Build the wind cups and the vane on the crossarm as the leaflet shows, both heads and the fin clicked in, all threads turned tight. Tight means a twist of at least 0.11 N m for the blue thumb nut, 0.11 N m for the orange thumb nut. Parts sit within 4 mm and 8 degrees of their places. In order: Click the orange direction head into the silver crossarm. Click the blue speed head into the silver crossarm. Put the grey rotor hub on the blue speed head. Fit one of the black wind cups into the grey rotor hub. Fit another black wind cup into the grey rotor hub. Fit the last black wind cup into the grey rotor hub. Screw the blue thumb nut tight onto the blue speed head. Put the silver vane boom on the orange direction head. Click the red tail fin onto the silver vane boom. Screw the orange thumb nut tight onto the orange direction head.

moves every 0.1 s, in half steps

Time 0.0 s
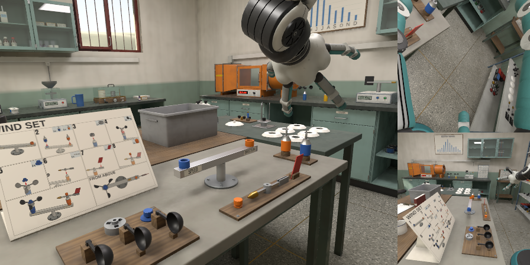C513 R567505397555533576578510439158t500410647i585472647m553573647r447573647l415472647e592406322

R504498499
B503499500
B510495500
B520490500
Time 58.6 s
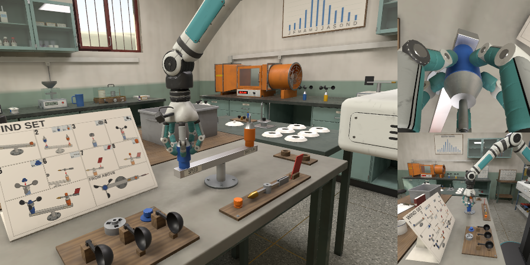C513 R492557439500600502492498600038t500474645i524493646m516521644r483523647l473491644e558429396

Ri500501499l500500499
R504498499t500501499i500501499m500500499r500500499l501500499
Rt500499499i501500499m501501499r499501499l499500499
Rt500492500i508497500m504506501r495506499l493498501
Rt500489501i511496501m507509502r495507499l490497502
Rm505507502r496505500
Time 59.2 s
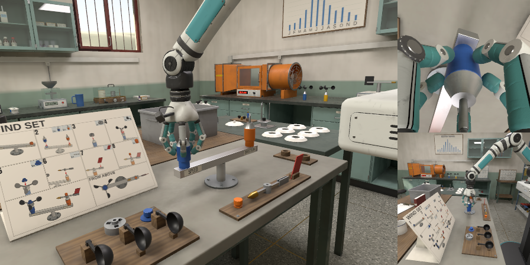C513 R492557439500600502492498600051t500467645i530491645m520527645r480528646l467489645e558429396

R502496499t500496501i505498501m502503501l496499501
R502484499m500500501l500500501
R504466499t500497501i504498501m502503501r498502501l498499501
R504434499t500494500i506498500m503505500r497504500l495499500
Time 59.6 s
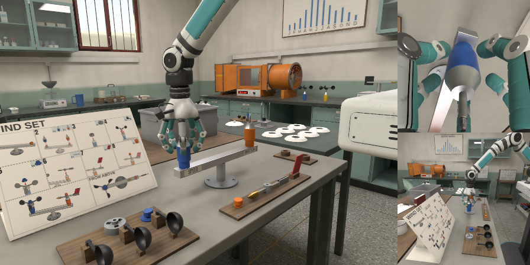C513 R492555439500600502492498600059t500463646i535489646m522530646r478530646l463488646e560427395

R501406498501500504500i505498500r497504500l496499500
R494390487509500516500t500497500m502503500
R484392474518498530500
R468422455520498538500
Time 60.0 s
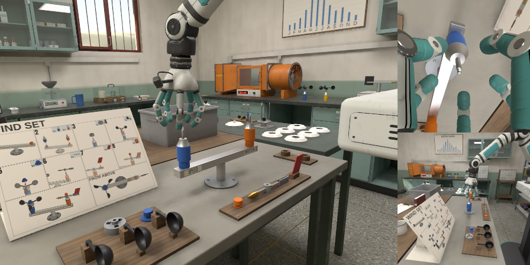C513 R490534438491599507492492599069t500457646i540487646m525535646r475534647l460487646e571414387

R453462441519498540500
R439508429513496536500
R430542421507496529500
R428564421501496518500
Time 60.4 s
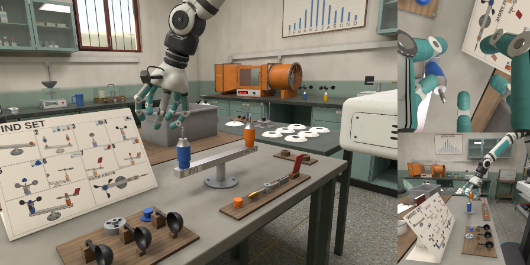C513 R476531422462591518494478597070t500457646i541487646m525535647r475535647l460487646e572410379

R432574427495494506500
R435580430489496493500
R435582432486496481500
R442582438485496471500
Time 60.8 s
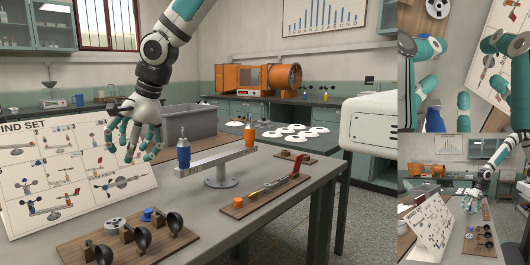C513 R460549406466593512490484598070t500457646i541487646m525535647r475535647l460487646e555423377

R450582446485498465500
R461582460486498462500
R473582475489498464500
R485572486491500471500
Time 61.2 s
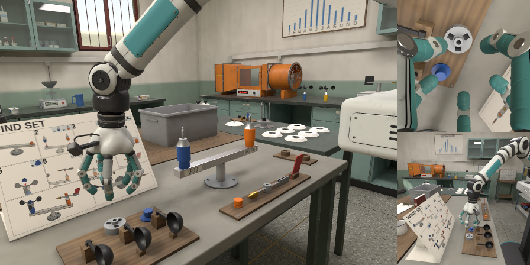C513 R451568396494600502486497599070t500457646i541487646m525535647r475535647l460487646e538447377

R496550493496500487500
R501526498
R504508499
hold
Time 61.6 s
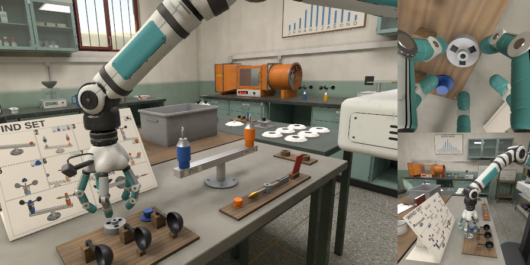C513 R451576395500600500486500599070t500457646i541487646m525535647r475535647l460487646e534456377

hold
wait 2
R504498501
R505496503
R505496503
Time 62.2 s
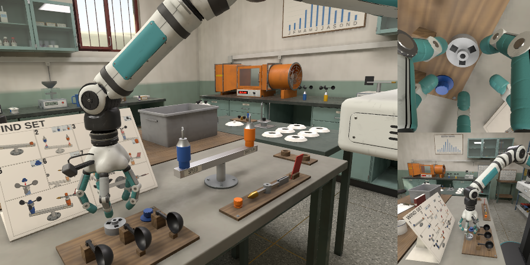C513 R451576396500600500486500599070t500457646i541487646m525535647r475535647l460487646e534456378

hold
hold
R503512497t500501500i499500500m500499500r501499500l501500500
R505528494m499499500
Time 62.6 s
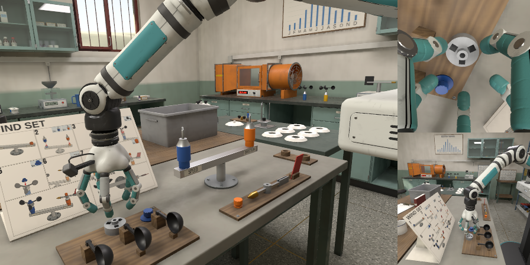C513 R451577396500600500486500599069t500457646i541487646m525535647r475535647l460487646e534456378

R503544495t500507498i489504497m494491497r507491497l511503497
R501554498t500501500i499501500m499499500r501499500l501500500
R504546499t500503499i496502499m497496499r503496499l504502499
R504530499t500510498i487504496m492488496r508488496l513505496
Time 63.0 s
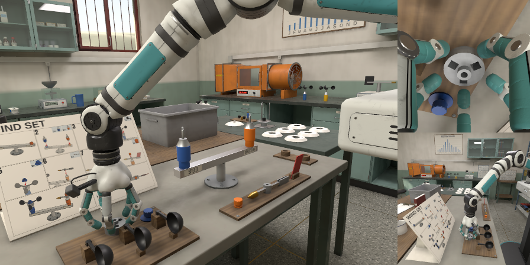C513 R451588395500600500486500599061t500461646i536489646m522531646r478530646l464488646e532464378

R504512499t500501501i499500501m499499501r500499501l501501501
Rt500502502i499500502m499499502r501499502l501500502
Rt500501500i498501500m499498500r502498500l502501500
Rt500514495i481506492m488484492r512484492l519506492
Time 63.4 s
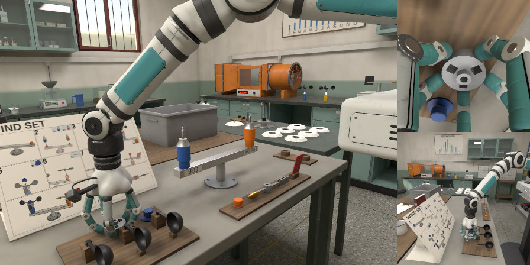C513 R451589395500600500486500599051t500465646i532489646m519527646r481527646l468490646e531465378

Rt500524488i468510482m481473482r520473482l532510482
Rt500524488i467511481m480473481r520472481l533511481
Rr519473481
R502494499l531510481
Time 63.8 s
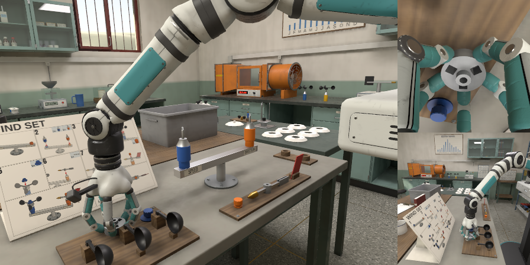C513 R451590395500600500486500599044t500469645i529490645m518524645r483524645l471491645e531465378

R502482499
R505466503
R512440511500498500500
R523418522500496500500
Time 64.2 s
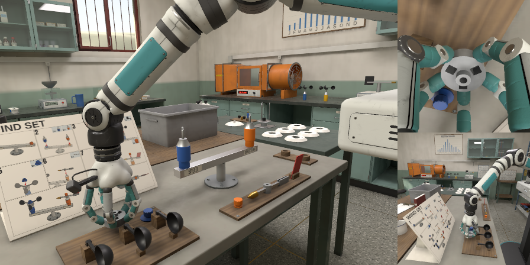C513 R452582396500600500485500599044t500469645i529490645m518524645r483524645l471491645e533459378

R539404538500492500500
R551402551500490500500
R560404559500490500500
R563410562499488498500
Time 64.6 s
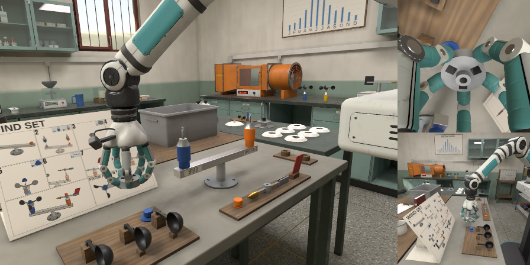C513 R462562407499600500479500598044t500469645i529490645m518524645r483524645l471491645e543440382

R564414566499488498500
R566416568499486498500
R569418569501486498500
R567420570502488499500
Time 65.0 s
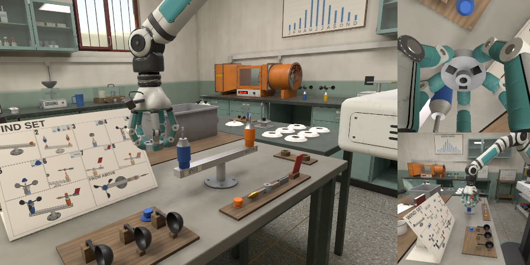C513 R476543422500600500469500595044t500469645i529490645m518524645r483524645l471491645e556426386

R567424570500488500500
R566432566499486498500
R557454556499488498500
R542480542502492499500
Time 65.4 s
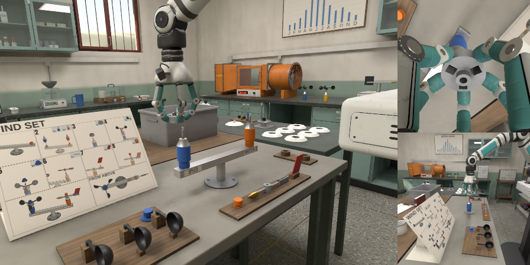C513 R490530436500600499460500592044t500469645i529490645m518524645r483524645l471491645e566418390

R524504524502496499500
R511516509
R504514501
hold
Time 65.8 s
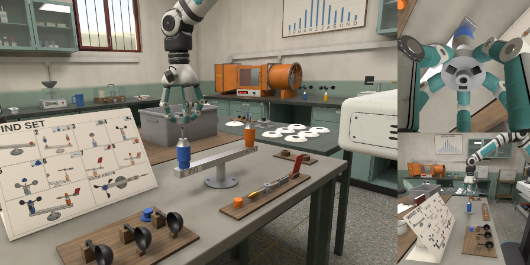C513 R492532439500600500458500591044t500469645i529490645m518524645r483524645l471491645e567418391

hold
hold
R505506503498502501500
R506516506498504499500
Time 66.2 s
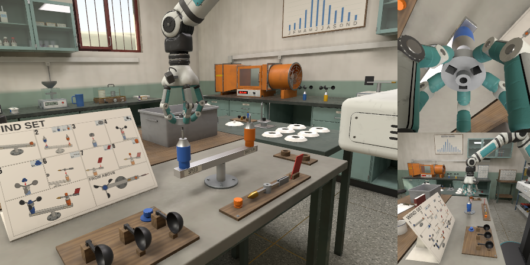C513 R493533440500600499459501591044t500469645i529490645m518524645r483524645l471491645e567419391

R504522505
R502524501500502500500
R504528499
R504534499
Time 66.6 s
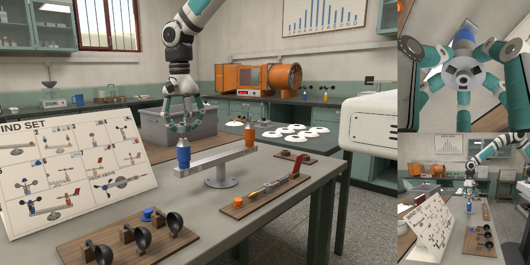C513 R493540440501600499460501592044t500469645i529490645m518524645r483524645l471491645e565421393

R504532499
R504526499
R504514499
hold
